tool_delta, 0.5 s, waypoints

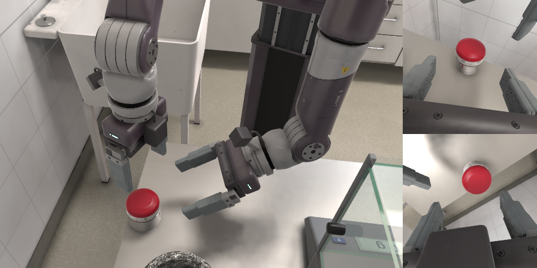R -87 467 387, 0 100 -1, -51 -1 -86, 84. L -10 522 381, -88 44 -15, -16 0 99, 94. Camera 609, 2 71 70, 100 -3 0

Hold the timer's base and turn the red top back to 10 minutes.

R499498496501500500500 L504499494499500500501
